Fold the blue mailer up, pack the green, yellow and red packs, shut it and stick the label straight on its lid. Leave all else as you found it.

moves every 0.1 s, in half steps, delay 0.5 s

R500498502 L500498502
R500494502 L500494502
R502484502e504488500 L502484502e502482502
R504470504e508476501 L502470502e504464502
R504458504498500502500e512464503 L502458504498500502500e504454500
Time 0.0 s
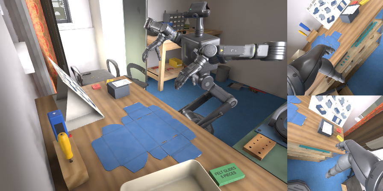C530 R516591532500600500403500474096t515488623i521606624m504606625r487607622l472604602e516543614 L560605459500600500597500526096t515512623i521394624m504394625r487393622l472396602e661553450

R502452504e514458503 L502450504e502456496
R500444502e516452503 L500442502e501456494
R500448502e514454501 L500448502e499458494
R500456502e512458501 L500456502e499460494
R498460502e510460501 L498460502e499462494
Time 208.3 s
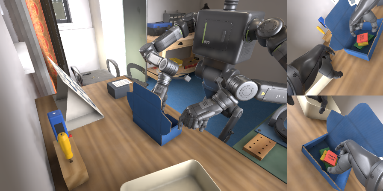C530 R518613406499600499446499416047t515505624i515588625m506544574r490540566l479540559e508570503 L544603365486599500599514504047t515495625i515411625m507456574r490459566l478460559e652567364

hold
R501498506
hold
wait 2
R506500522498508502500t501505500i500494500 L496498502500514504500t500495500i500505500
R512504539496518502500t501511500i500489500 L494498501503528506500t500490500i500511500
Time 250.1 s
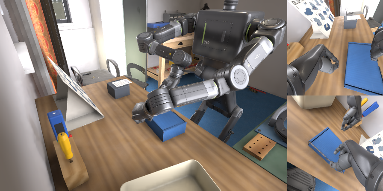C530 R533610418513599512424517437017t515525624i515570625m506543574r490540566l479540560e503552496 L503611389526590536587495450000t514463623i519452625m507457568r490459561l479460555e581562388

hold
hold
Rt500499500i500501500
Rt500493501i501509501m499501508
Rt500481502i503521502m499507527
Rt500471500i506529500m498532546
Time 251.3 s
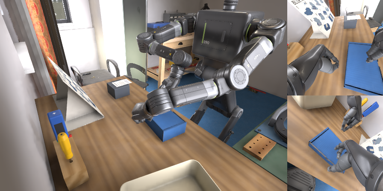C530 R533610418513599512424517437063t515501626i520596627m506562615r490540566l479540560e503552495 L503611389526590536587495450000t514463623i519452625m507457568r490459561l479460555e581562388

R483494540491498509500t500514502i500493500m500490500e480492542 L527492492491508509500t500501500i499494501m500500501r500500501l500500501
R465492577482498520500t500516501i500491500m500488500e469492581 L551486483483516518500t500510501i498484502m500500504r500501503l500500502
R457492598476498526500t500513500i501493499m500487500e466492609 L566484480480520522500t500516501i497476502m500500506r500501505l500501504
R457492600476498526500t500511500i501492499m500488500e474496617 L569482482478520522500i498481500r500501503l501501503
R455494600476498526500t500512500i500490500m500488500e483498624 L570484480478522520500t500506500i498491499r500500502
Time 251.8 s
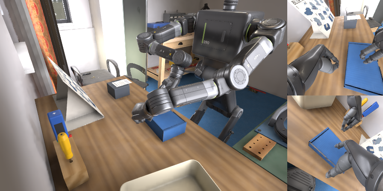C530 R533610418513599511424517437096t515488623i523602625m506606625r490540566l479540560e503552495 L503611389526590536586495450000t514463623i519452625m507457568r490459561l479460555e581562388

R453494601476498526500t500513500i500489500m500488500e494500631 L570486478478522520500i499499499
R453494601476498526500t500511500i500488500m500488500e506498638 L570486476480522522500
R453494599476498526500t500508500i500488500m500488500e519494643 L566486478482522520500t501499500
R455494598476498526500t500502500i500493500m500495500e533488644 L543490486487514513500
R453496599476498526500t500502500i500494500m500496500e547484644
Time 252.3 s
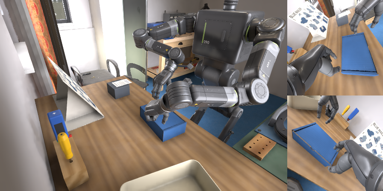C530 R524609436496600496424494435066t515508624i524590626m506588625r490540566l479540560e497551516 L515608384516597519580499440018t514476624i516430627m507457574r490460565l479461559e598573380

R451496601476498526500t501508498i499495499m500496499l500500499e561476639 L502498500t500499500
R453496599476498526500t500501500i500498500m500499500l500499500e567470625
R453496599476498528500t500499500e570466608
R454498596476496528500e564464585
R452498597474496528500
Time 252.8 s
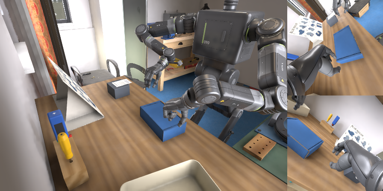C530 R511607461473593474431463438033t515523625i524572626m506571625r490540566l479540560e500549553 L531606378500600500568500426019t515477624i515429626m507457574r490460566l479461559e617578373

R452498597474498526500
R452496597476498526500
R454496590476498526500
R469496559483498518500
R490496519
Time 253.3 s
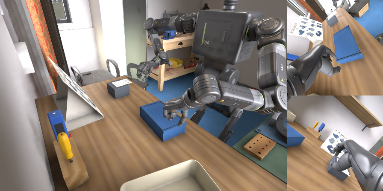C530 R496606489451574453447432449030t515525624i524569626m506569625r490540566l479539560e517541584 L531605378500600500567500426018t515476624i515429626m507457574r490460566l479461559e617578373

R500496500
hold
hold
hold
R502498496 L500500498
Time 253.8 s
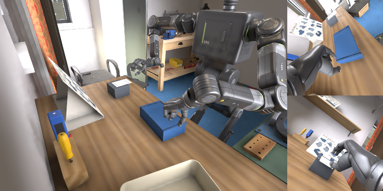C530 R485605510440553440462415463030t515524624i524569626m506569625r490540566l479539560e524537592 L531605378500600500567500426018t515476624i515429626m507457574r490460566l479461559e617578373

L500500496
L502500496
hold
R502498498
hold
R498510496
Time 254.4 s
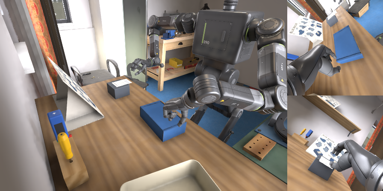C530 R485605510440553440462415463030t515524624i524569626m506569625r490540566l479539560e524537592 L531606378500600500567500426018t515476624i515429626m507457574r490460566l479461559e617578373

R489534491
R482552483
R478556480
R474544480
R472524478e477520470
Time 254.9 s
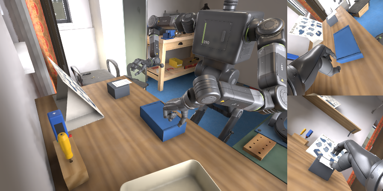C530 R485605509440553441462415463030t515524624i524569626m506569625r490540566l479539560e524537592 L531606378500600500567500426018t515476624i515429626m507457574r490460566l479461559e617578373

R472506478e482508478
R470498477
R476500482
R489498489
hold
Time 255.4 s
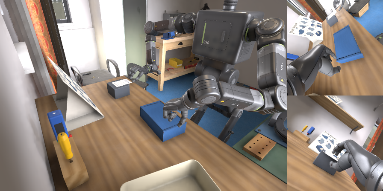C530 R479617505440553440462415463030t515524624i524569626m506569625r490540566l479539560e517546583 L531606377500600500567500426018t515476624i515429626m507457574r490460566l479461559e617578373

hold
hold
hold
Rt500504500i500494500m500495500
hold
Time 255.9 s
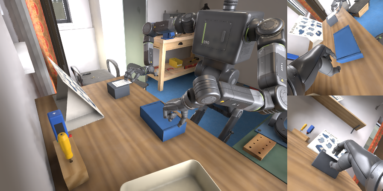C530 R473618501440553440462415463030t515524624i524569626m506569625r490540566l479539560e514548579 L531606377500600500567500426018t515476624i515429626m507457574r490460566l479461559e617578373

Rt500504500i500494500m500495500
Rt500504500i500494500m500495500
Ri500494500m500495500
Rt500503500i500493499m500495500
Rt500504500i500493499m500495500
Ri500494500m500495500
Rt500504500i499500500m500495500
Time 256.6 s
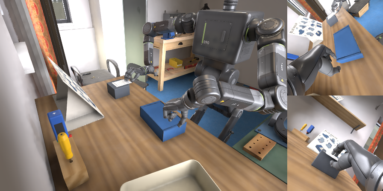C530 R473618501440553441462415463019t515529624i524562626m506564625r490540566l479539560e514548579 L531606377500600500567500426018t515476624i515429626m507457574r490460566l479461559e617578373

Rt500504500m500495500
Rt500504500m500499499
Rt500505500
Rm500499499
Rt500503499i500498499m500496499
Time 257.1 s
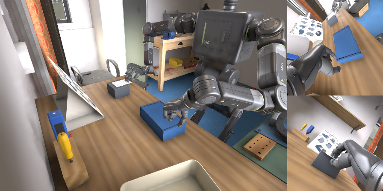C530 R473618501440553440462415463007t515534624i525555626m506556625r490540566l479539560e514548579 L531606377500600500567500426018t515476624i515429626m507457574r490460566l479461559e617578373

Rt500509497i499494498m499493497r500501498l500501498
Rt501515494i499492497m499490495r500500497l501500497
Rt501511496i499495498m499493497r500500497l501500497
Ri499495498m500492497r500500497l501500497
R502496502t501509497i499494498m500492496r500500497
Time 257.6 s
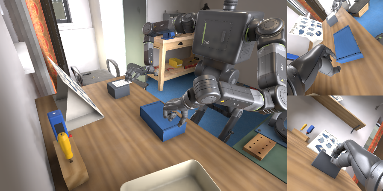C530 R473618501440553441462415463004t515537625i523556626m506556626r490540566l479539560e514548579 L531606378500600500567500426018t515476624i515429626m507457574r490460566l479461559e617578373

R508486503t501510496r500500497l500500498
R513474507t501511496i498493498m499491496r500501497l500501498
R519464510t501512495i498492497l500501498
R519456512t501512495r500501498l500501498
R517454509
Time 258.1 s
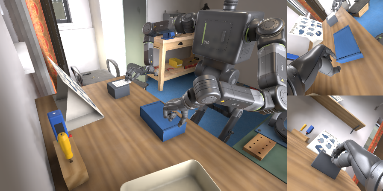C530 R473617501439553440463415463000t515541623i523554625m506555626r490540562l479539556e514548579 L531606377500600500567500426018t515476624i515429626m507457574r490460566l479461559e617578373

R513450507r500501498l500501499
R510442505l500501499
R508438503
R504432500r499501499
R500444498
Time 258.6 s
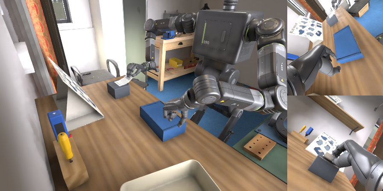C530 R476609503440553441462415463000t515542623i523553625m506552625r490541558l479540552e517543585 L531606378500600500567500426018t515476624i515429626m507457574r490460566l479461559e617578373

R500468498
hold
hold
R500500498
R509496483 L491500511
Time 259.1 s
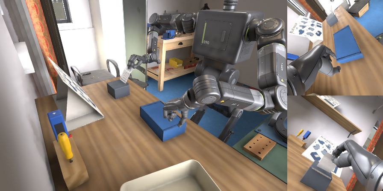C530 R478594504440553441462415463000t515542623i523553625m506552625r490542556l478541551e526534593 L531606378500600500567500426018t515476624i515429626m507457574r490460566l479461559e617578373

R526490454500502500500 L471500535
R538486428 L453500554
R543486418500504500500 L445500561
R543484418 L454500550
R543484420498504500500e447534444 L478498524
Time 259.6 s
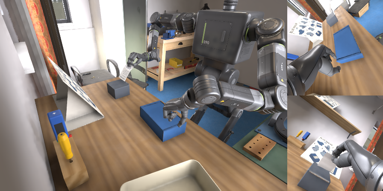C530 R478592504440553441462415463000t515542623i523553625m506552625r490542556l478542551e528532595 L531606378500600500568500426018t515476624i515429626m507457574r490460566l479461559e617578373

R543484420e446536435
R545482418500504500500e447540426 L504498498
R545484420e453544420
R543484420500504500500e456546412
R543484420e461546405
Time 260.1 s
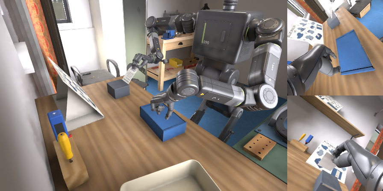C530 R487589485438553442461415464000t515542623i523553625m506552625r490542556l478542551e519539587 L519606391500600500567500426018t515476624i515429626m507457574r490460566l479461559e607578378

R543484420498504500500e467546401
R543486422e479546397
R545488422500504500500e486546393
R547490422e494544392
R545494420498504498500t501511496i498492497r500501500e504542391
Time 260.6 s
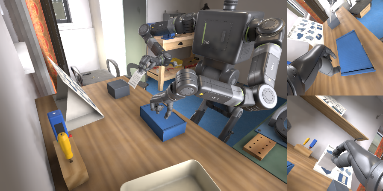C530 R497585466437553444460415466000t515542623i523553625m506552625r490542556l478542551e506550567 L519606391500600500567500426018t515476624i515429626m507457574r490460566l479461559e606578379

R545496422e513538394
R545496420498504500500e519534396
R545502422e530542409
R543508424500502500500e543552422
R539526436500502500500e545548438
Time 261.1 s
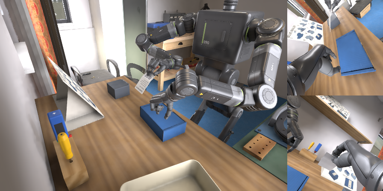C530 R509582442435553445458415467000t515542623i523553625m506552625r490542556l478542551e501562539 L519606391500600500567500426018t515476624i515429626m507457574r490460566l479461559e606579379

R528548455498502500500e538538458
R516562476e528528479
R507560491
R502544500
R500520502
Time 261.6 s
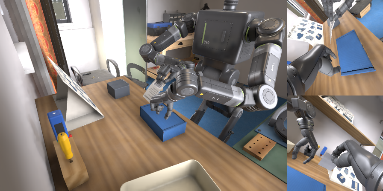C530 R520584421434553447457415469000t515541623i522552625m506552625r490543556l478542551e507573514 L519606390500600500567500426018t515476624i515429626m507457574r490460566l479461559e606578379

hold
hold
hold
hold
R500498504 L500498504
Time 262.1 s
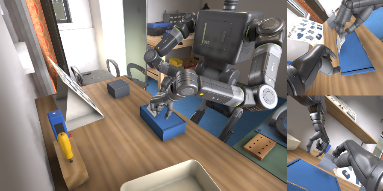C530 R523598416433552447457415471000t515541623i522552625m506552625r490543556l478542551e515581508 L519606390500600500567500426018t515476624i515429626m507457574r490460566l479461559e606578379

R501498506
hold
hold
hold
R500510502498502498500
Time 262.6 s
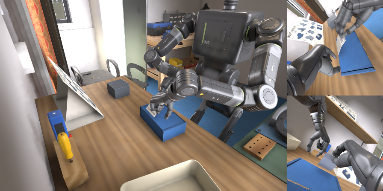C530 R523598416433553447456415470000t515541623i522552625m506552625r490543556l478542551e515581508 L519606390500600500567500426018t515476624i515429626m507457574r490460566l479461559e606578379

R502522504496502498500
R507528505496500498500
R513526509
R517526511e512512497
R519526512e512510495
R519530510e516516501
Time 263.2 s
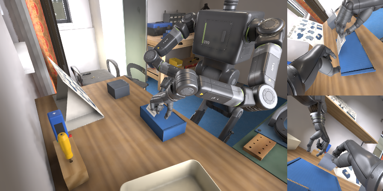C530 R523598417433553447456415471000t515541623i522552625m506552625r490543556l478542551e515582509 L519606391500600500567500426018t515476624i515429626m507457574r490460566l479461559e606578379

R517532511e523526512
R515532509e528530518
R511530509
R507518507
hold
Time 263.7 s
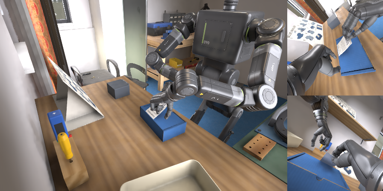C530 R526606418434552446455415473000t515541623i522552625m506552625r490543556l478542551e518585509 L519606391500600500567500426018t515476624i515429626m507457574r490460566l479461559e606579379

hold
hold
R500498502500502500500 L485504531
R498498500 L469512559
L462516570
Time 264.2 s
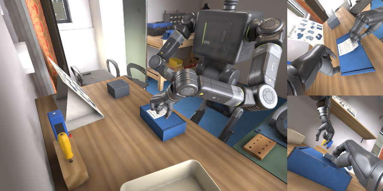C530 R530614420434552446455415473000t515541623i522552625m506552625r490543556l478542551e523591512 L519606391500600500567500426018t515476624i515429626m507457574r490460566l479461559e606578379

L464516565
Rt501511496i499492496m499495497 L469518559
L478522546
L490528525
L499532512
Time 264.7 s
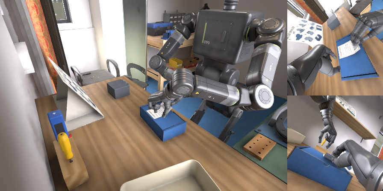C530 R530614420433552447455415473000t515541623i522552625m506552625r490543556l478542551e524591512 L516608396500600500567500426018t515476624i515429626m507457574r490460566l479461559e603579381

L504530504
L504524502
L504516500t500499500
L504514500
Li500501500
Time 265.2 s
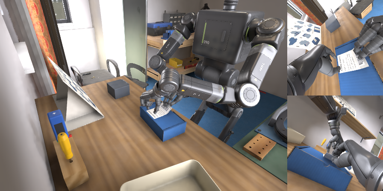C530 R529614420433552447455415473000t515541623i523552624m506552624r490543556l478542551e524591511 L509614409500600500567500426018t515476624i515429626m507457574r490460566l479461559e597582388

Lt501493499i501507499m500500498r500500499l500499499
Lt501486497i502514497m500500497r500500497l500500497
Lt501484496i502516496m500500497
Lt499506501i499497500m500500502r500500502l500500502
R500498498 Li498490502m500500502r500500502l500500502
